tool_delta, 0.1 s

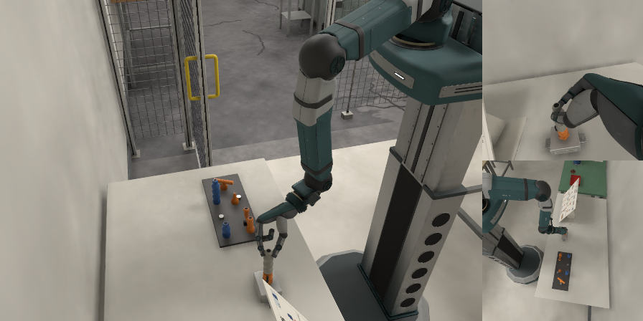R 57 826 692, -13 66 -74, -99 0 17, 6, tips 16 31 124, 16 59 126, 7 44 65. Camera 1740, -1 60 80, 100 2 0

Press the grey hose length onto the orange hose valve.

R495500504500500500494t500505499i501494498m500500500
